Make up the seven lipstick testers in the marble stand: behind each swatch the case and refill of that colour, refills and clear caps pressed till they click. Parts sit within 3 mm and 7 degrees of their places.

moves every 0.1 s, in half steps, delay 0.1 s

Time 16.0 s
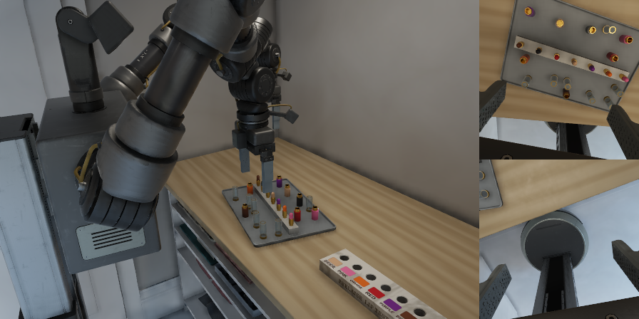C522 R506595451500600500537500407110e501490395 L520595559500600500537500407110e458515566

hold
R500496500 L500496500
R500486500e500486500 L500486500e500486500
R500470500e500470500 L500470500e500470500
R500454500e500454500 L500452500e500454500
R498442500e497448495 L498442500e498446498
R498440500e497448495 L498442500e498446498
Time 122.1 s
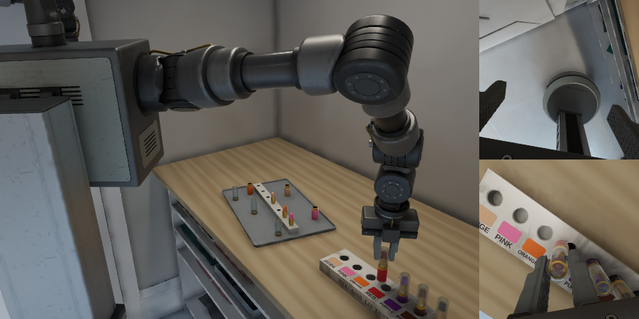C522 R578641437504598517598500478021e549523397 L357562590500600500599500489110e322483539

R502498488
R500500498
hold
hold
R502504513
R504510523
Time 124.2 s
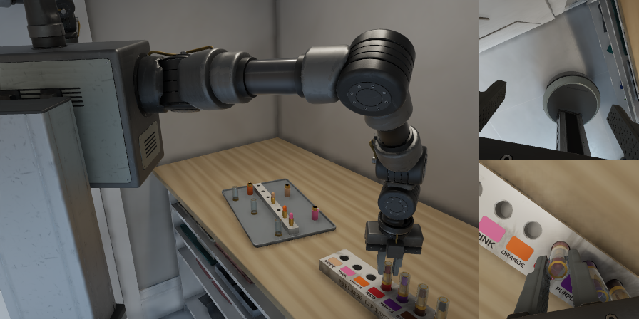C522 R579649435504599517598500479021e552528399 L357563590500600500599500489110e322483539

hold
hold
hold
R500496500
R500476500
R497450504500500500495
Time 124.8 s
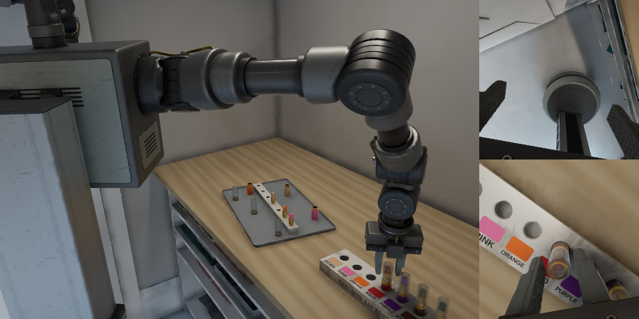C522 R579649435504599517598500479032e552528399 L357563590500600500599500489110e322483539

R491428527
R482422554
R472442586
R464468607e522500535
R460494619e535522551
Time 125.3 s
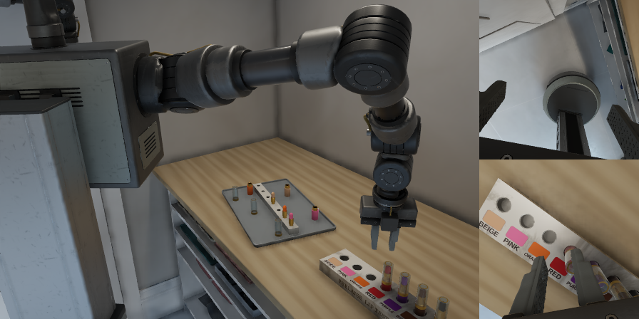C522 R577635443504599517598500479027e550519399 L357562590500600500599500489110e322483539

R458508618e540532560
R455518614e542538571
R449522613
R446524610
R442526607
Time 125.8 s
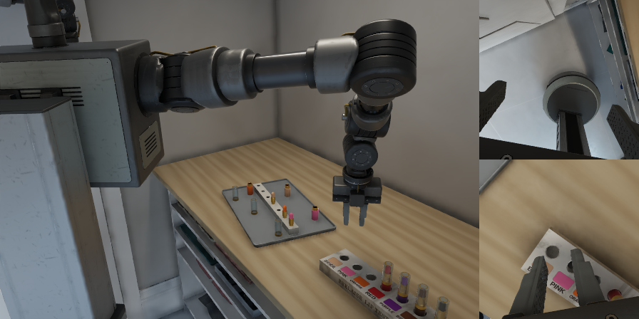C522 R567637471504599517598500479027e559526413 L358563590500600500599500489110e322483539

R438528605
R437528602
R432528597
R428526597
R422526594
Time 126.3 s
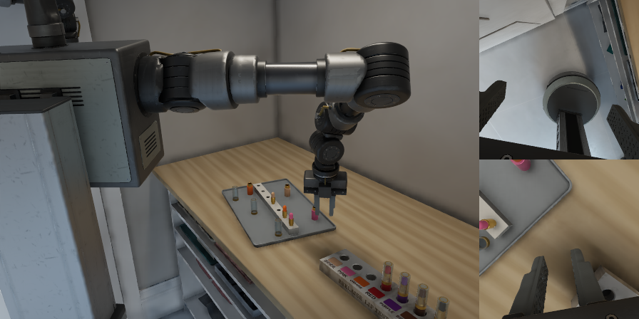C522 R552643495504599517598500479027e566537436 L357563590500600500599500489110e322483539

R420524593
R424520586
R429516579e487534605
R442510563e484526587
R457504547e486518565
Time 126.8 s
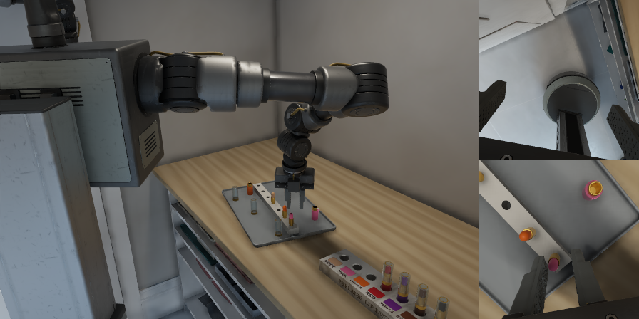C522 R535649516504599517598500479027e566549462 L357563590500600500599500489110e322483539

R475500524e492512533
Re498502512
hold
R500500500
hold
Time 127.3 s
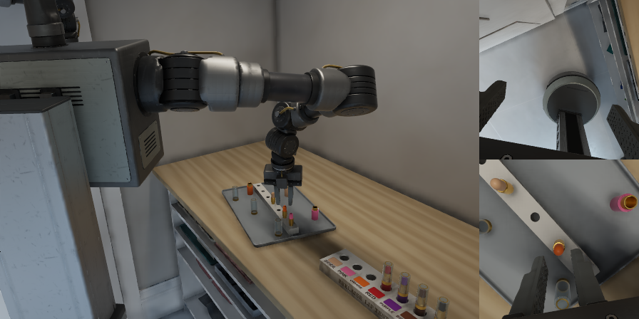C522 R529649522504599517598500479027e564551471 L357563590500600500599500489110e322483539

R499506504
R501518508
R503530509
R503540507
R502540500
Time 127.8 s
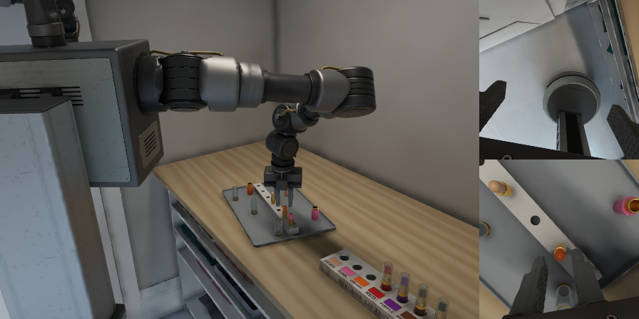C522 R529652523504599517598500479027e563553472 L357563590500600500599500489110e322483539

R500532500
R498522500
R500512500
hold
hold
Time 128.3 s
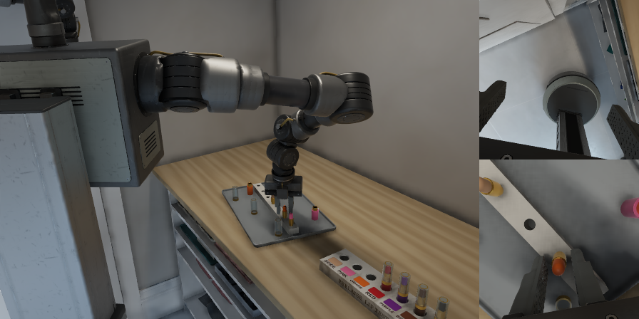C522 R529659524504599517598500479027e562556474 L357563590500600500599500489110e322483539

R500500500
R500500500500500500473
hold
hold
hold
hold
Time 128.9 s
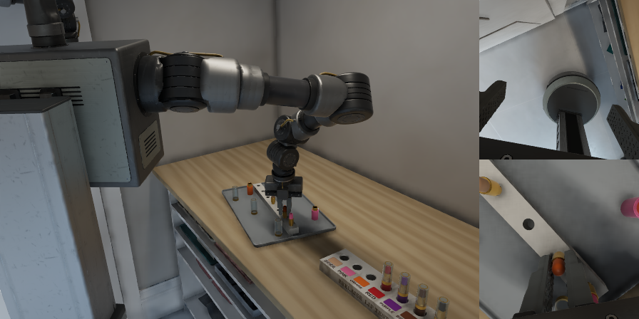C522 R529659524504599517598500479014e562556474 L357563590500600500599500489110e322483539

hold
R500476500
R498450500
R497418506
R491408517
R475422548
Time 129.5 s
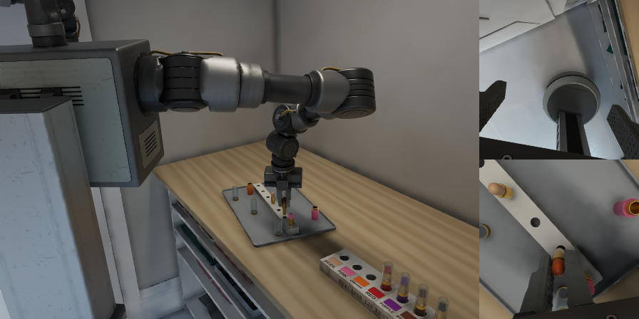C522 R529649524504598517598500479014e563553472 L357563590500600500599500489110e322483539

R459452578e478492579
R449480603e462506607
R448494608e454510610
R446502606e449512605
R447504604e443510600
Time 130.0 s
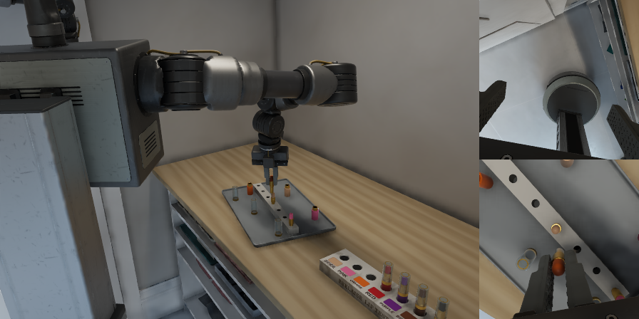C522 R520641543503599516598500479014e558551489 L357563591500600500599500489110e322483539

R445508602
R445512602
R450516599
R455516591
R462514572
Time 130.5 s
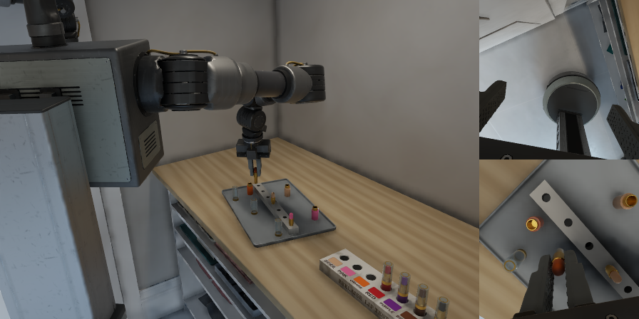C522 R507643567504599516598500479014e543554511 L357563590500600500599500489110e322483539

R472512552
R485506526
hold
R500500502
hold
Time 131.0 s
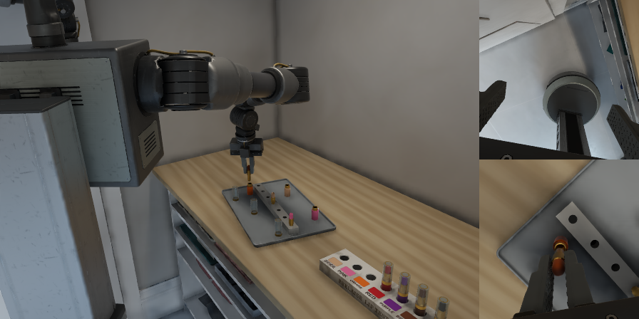C522 R503645576504599517598500479014e534557519 L357563590500600500599500489110e322483539

hold
R500506500
R500510500
R500516498
R500520498
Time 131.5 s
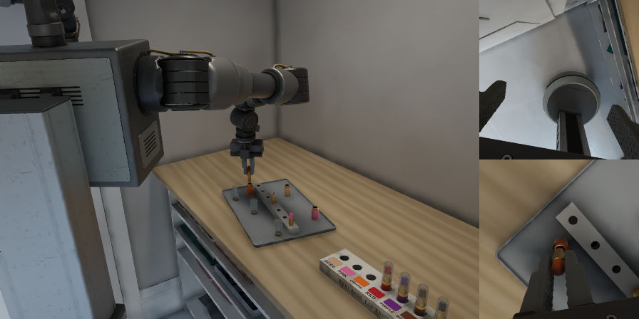C522 R503646576504599517598500479014e534557519 L357563590500600500599500489110e322483539

R500526500
R500530500
R500530500e493510503
R500526500
R500522500
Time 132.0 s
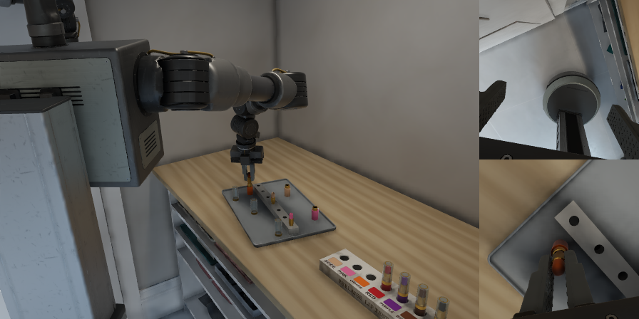C522 R503653576504599516598500479014e533560519 L357563590500600500599500489110e322483539

R500522500
R500522498
R500526498
R500528498
R502526498
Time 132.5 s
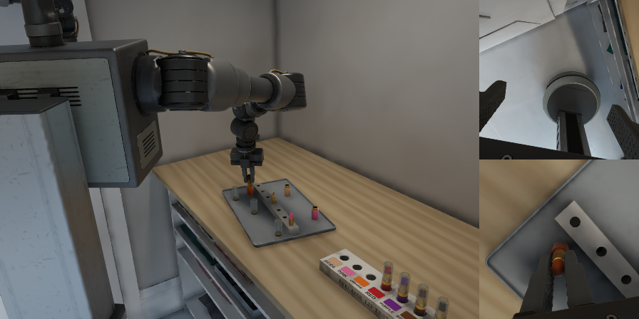C522 R503654576504598518598500479014e532561520 L357562589500600500599500489110e322483539

R502514498
R502500498
R502486498
R500474498
R500474500
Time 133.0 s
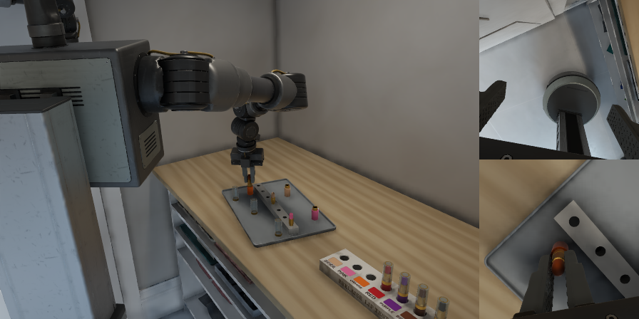C522 R503654576504599517598500479014e533561519 L357563591500600500599500489110e322483539

hold
hold
hold
hold
R500500500
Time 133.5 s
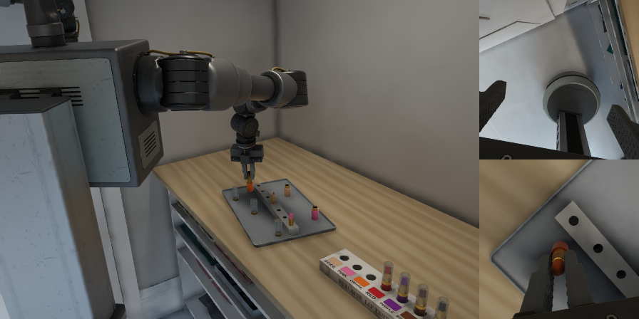C522 R503651576504599517598500479014e533560519 L357563590500600500599500489110e322483539

hold
hold
hold
hold
R500514500
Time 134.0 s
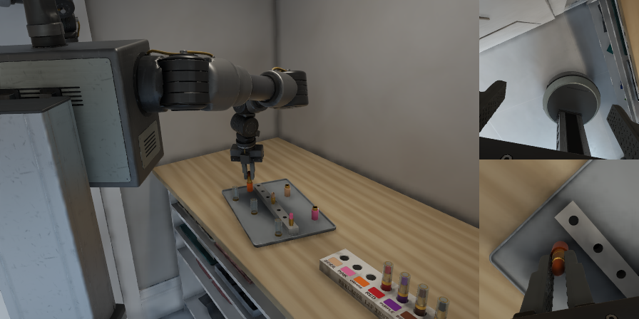C522 R503651576504599517598500479014e533560519 L357563590500600500599500489110e322483539

R500524500
R500526498
R500514500502500500511
hold
hold
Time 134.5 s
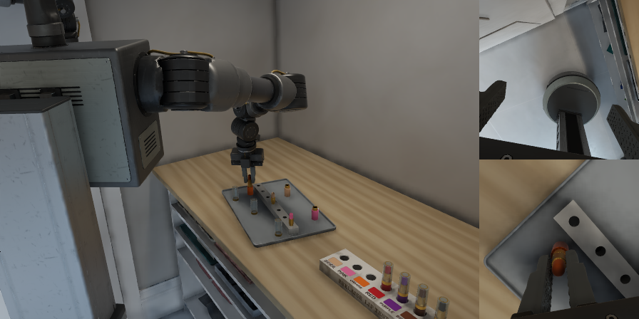C522 R503655576504598517598500479023e533562519 L357563590500600500599500489110e322483539

hold
R500496500
R500474500
R496448497500498500509
R480424484500494500500e516454499
R461422467500488500500
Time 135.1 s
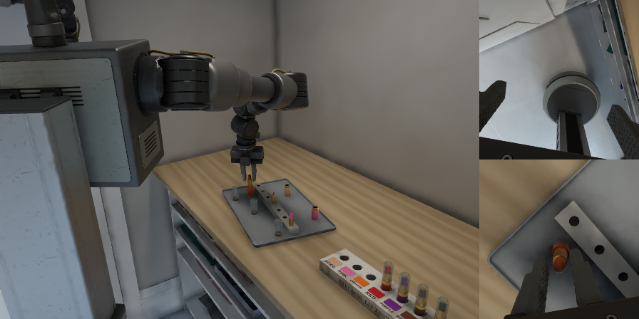C522 R503651576503598517598500479025e534560519 L357563590500600500599500489110e322483539

R443460453500484500500
R438512448498482500500
R449546456498482500500
R465548471498482500500
R484530487500488500500
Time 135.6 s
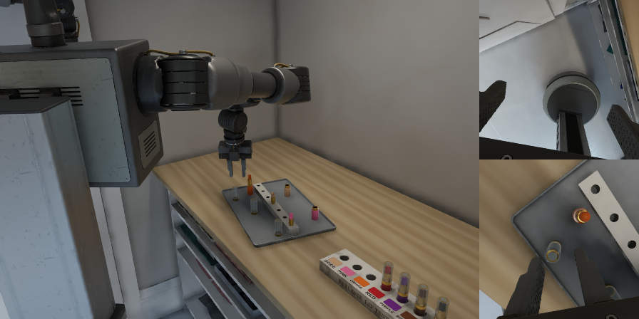C522 R492645567502598517600500491034e535557519 L357563590500600500599500489110e322483539

R495514495
R498502498
hold
hold
R501514506
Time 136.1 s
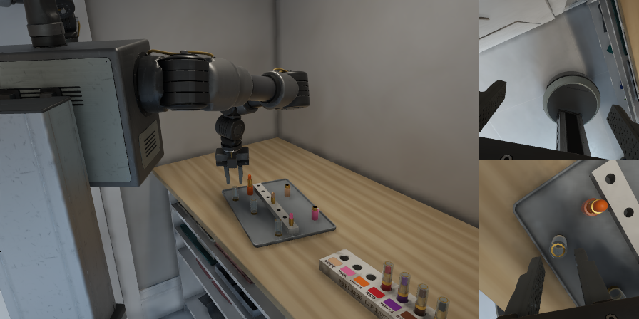C522 R490649565501598518600500496034e534560519 L357563590500600500599500489110e322483539

R500528510
R501542508
R499544504
R500542500
R500532500
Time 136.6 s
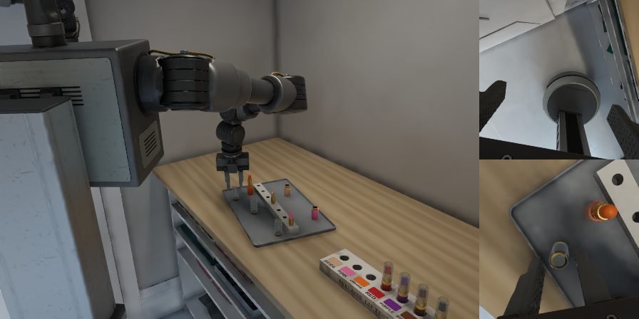C522 R490656567501599517600500496034e532564519 L357563590500600500599500489110e322483539

R500520500
R500510500
hold
R500500500
R500500500500500500466
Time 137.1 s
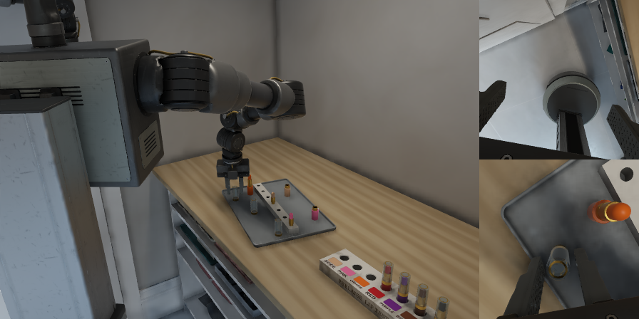C522 R489660567501598517600500496034e531567518 L357563590500600500599500489110e322483539

hold
hold
hold
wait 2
R500480500
R502458500e509470504
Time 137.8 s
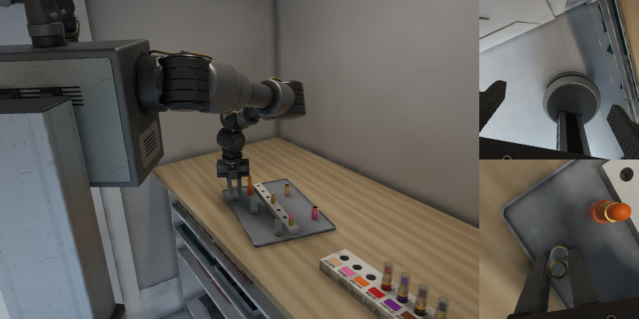C522 R489660567501598517600500496021e531567518 L357563590500600500599500489110e322483539

R509430506500504500500e515452505
R516416511500508500500
R527410519500512500500
R536416527500514500500
R547434533498514500500
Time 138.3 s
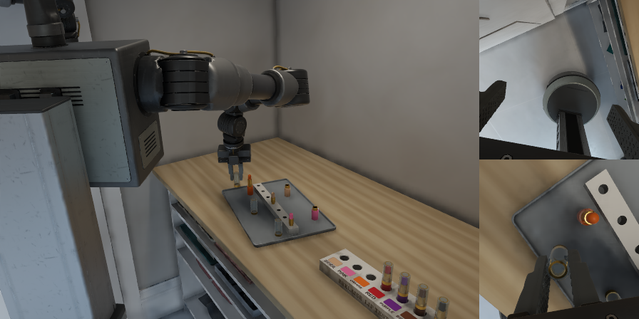C522 R492645569501598518600500492021e534557519 L357563590500600500599500489110e322483539

R552454538498514500500
R545486533500514500500
R531510522500514500500
R514518511
hold
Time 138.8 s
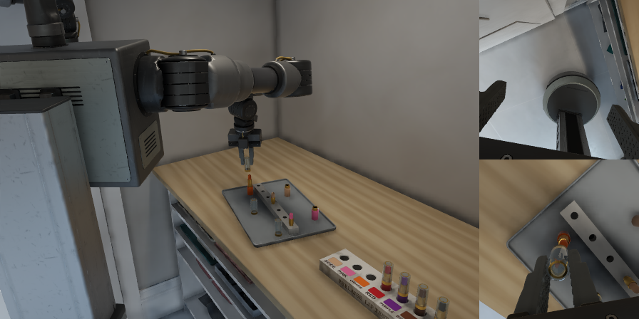C522 R502637576503599517598500481021e536552519 L357563590500600500599500489110e322483539

R500502500
hold
hold
R500512498
R501524496
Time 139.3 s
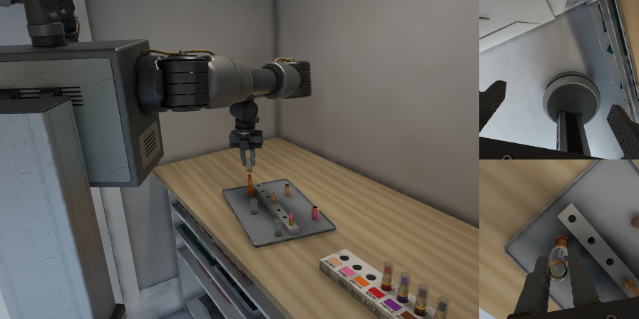C522 R503638576504599517598500479021e535553519 L357563590500600500599500489110e322483539

R501536496
R502538500
R500542500
R500542500
R498536500
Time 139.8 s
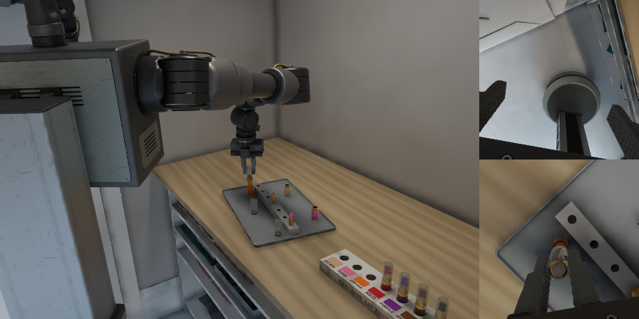C522 R503647576504599517598500479021e535557519 L357563590500600500599500489110e322483539

R500530500e496512499
R500526500e496508501
R500526498
R500524498
R500530498
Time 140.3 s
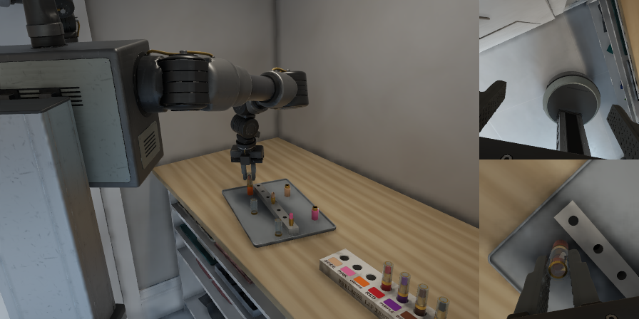C522 R503652576504598517598500479021e533560519 L357562590500600500599500489110e322483539

hold
hold
R502516498
R502502498
R502488498
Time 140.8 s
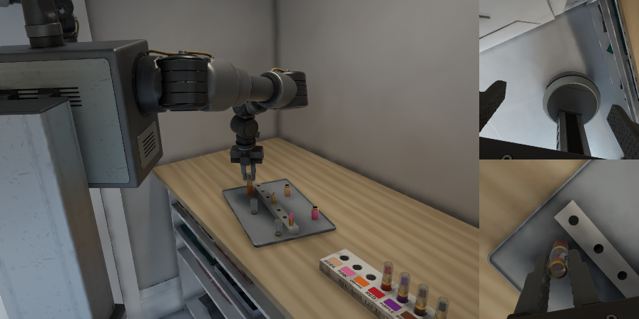C522 R503652576504598518598500479021e533560519 L357563590500600500599500489110e322483539

R500476498
R500474500
R498482498
hold
hold
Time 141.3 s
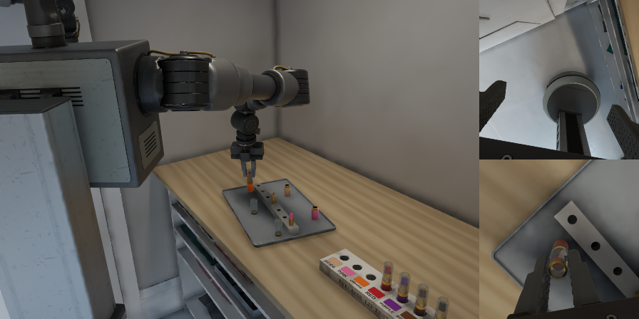C522 R503648576504599517598500479021e534558519 L357562590500600500599500489110e322483539

hold
hold
hold
hold
R515494482
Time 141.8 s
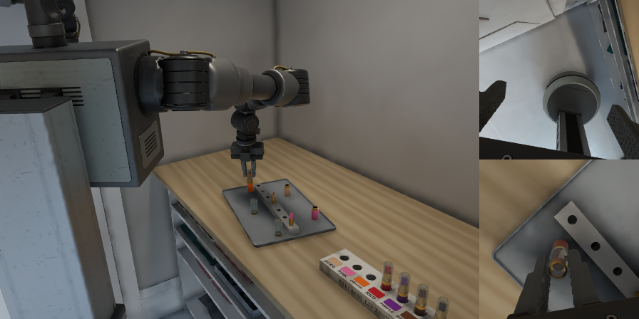C522 R503648576504599517598500479021e534558519 L357563590500600500599500489110e322483539

R537490466
R563484442
R580478429e572476426
R590476417e577472412
R589476414e571470409
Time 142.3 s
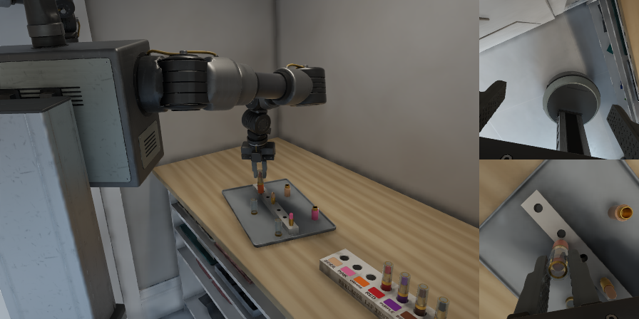C522 R515645565504598517598500479021e544556510 L357563590500600500599500489110e322483539

R585480414
R582480415
R581480413
R578482408
R576482404
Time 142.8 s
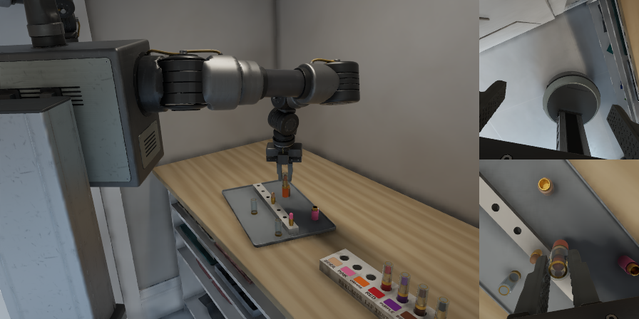C522 R534640545504598517598500479021e559550487 L357563590500600500599500489110e322483539

R574484404
R571484401
R565486398
R560486395
R556488392
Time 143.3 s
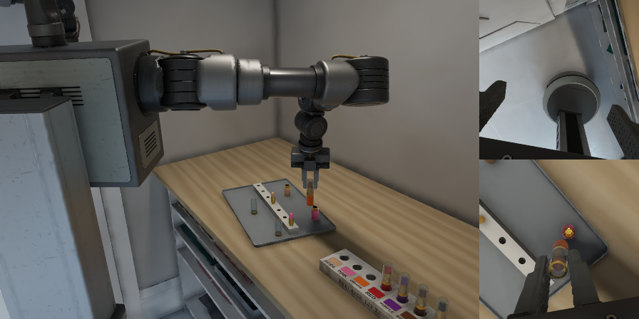C522 R551637522504598517598500479021e566544460 L357563590500600500599500489110e322483539

R553490390
R549492387
R545494386e486468388
R539496385e480468389
R533500384e474472396
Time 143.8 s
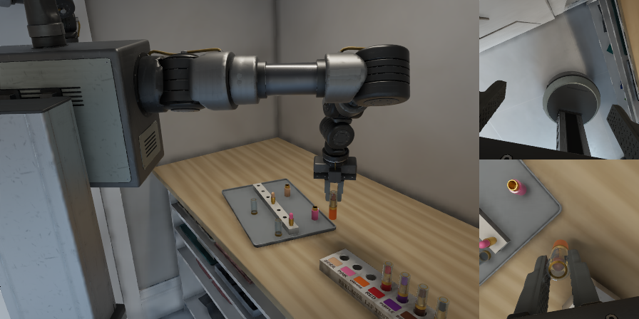C522 R562635496504598517598500479021e566536434 L357563590500600500599500489110e322483539

R531500384e469468401
R528506381e466470408
R526508379e461472412
R522512380
R520516380
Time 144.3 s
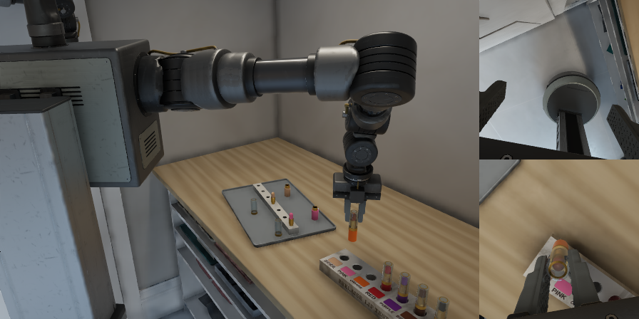C522 R569636469503598517598500479021e558530411 L357563590500600500599500489110e322483539

R516518387
R515522397
R511520419e475500461
R509518441e481506470
R505510470
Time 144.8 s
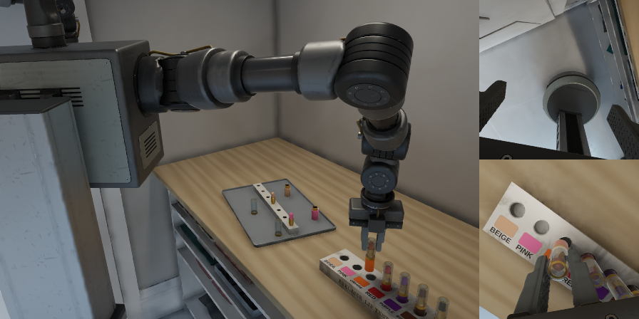C522 R573640445503598517598500479021e550526397 L357562590500600500599500489110e322483539

R502504488
hold
hold
hold
R502506511
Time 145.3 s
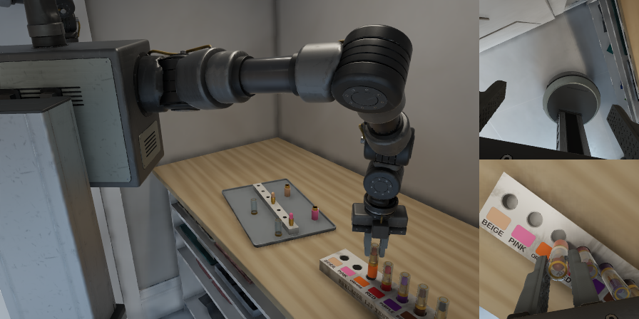C522 R573641442504599517598500479021e549526395 L357563590500600500599500489110e322483539

R504510521
R504514521
R502512511
R500514502
R498516500
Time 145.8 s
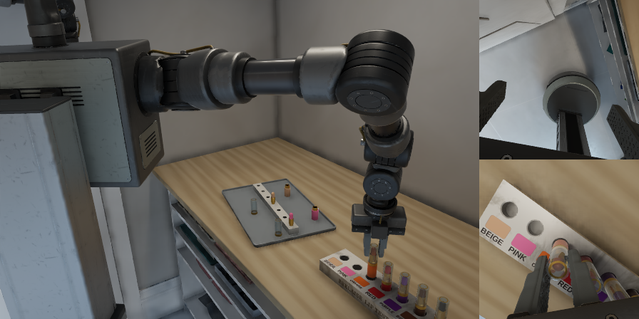C522 R574644445504599517598500479021e551528398 L358563590500600500599500489110e322483539

R498522498
R500524500
R500522500
R500516500
hold
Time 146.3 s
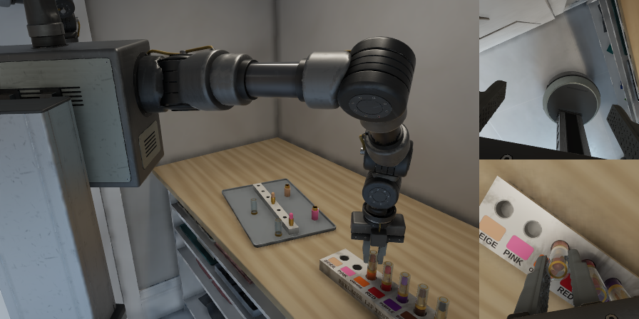C522 R574649445503599517598500479021e552531399 L357563590500600500599500489110e322483539

hold
hold
R500500500
hold
hold
hold
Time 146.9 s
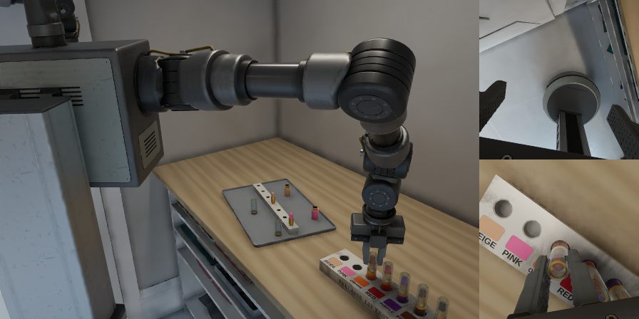C522 R574649445503599517598500479021e553531400 L357563590500600500599500489110e322483539

hold
hold
R502502500500500500511
hold
hold
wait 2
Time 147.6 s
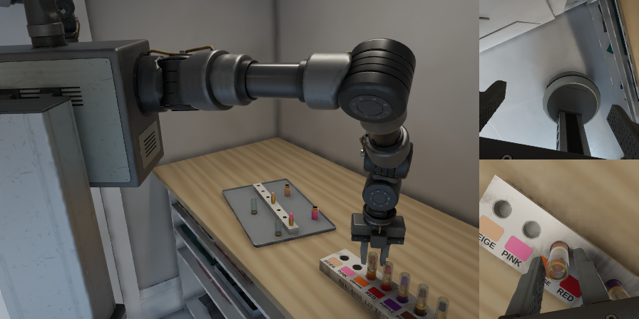C522 R574650445503599517598500479032e553532400 L357563590500600500599500489110e322483539

hold
R498484500
R498462500
R494438513500500500495
R482426533500502500500
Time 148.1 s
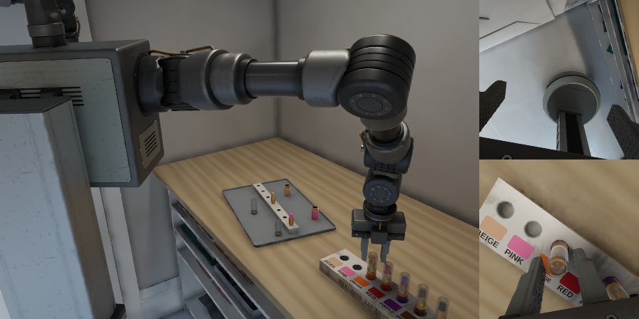C522 R574646445504599517598500479032e552530399 L358563590500600500599500489110e322483539

R466436563
R454464587500504500500e519500530
R447496604e535524553
R444516610500504500500
R442526607
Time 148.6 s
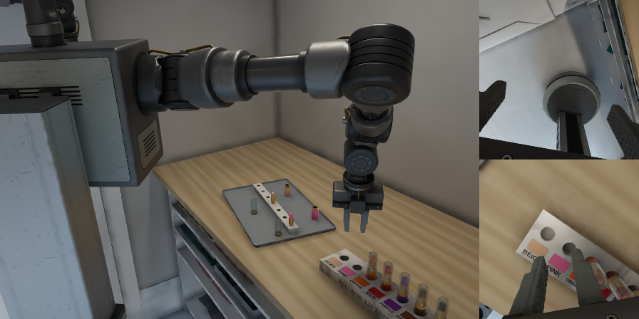C522 R565636462504598517597500477027e554526403 L357563590500600500599500489110e322483539

R438530605500504500500
R437530600
R433532600500504500500
R431532599
R429532599502504500500
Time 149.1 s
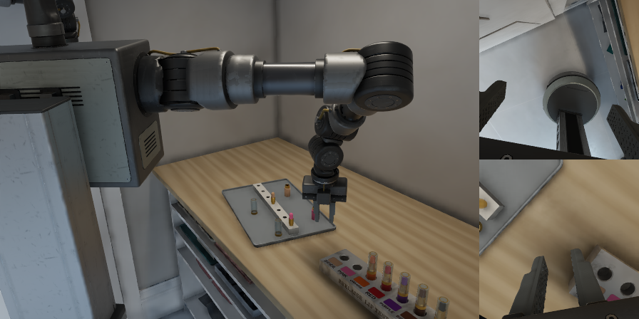C522 R551643486505599516597500474027e564535426 L357563590500600500599500489110e322483539

R430528595
R431522587500504500500
R442514575
R453508559500504500500
R471504537
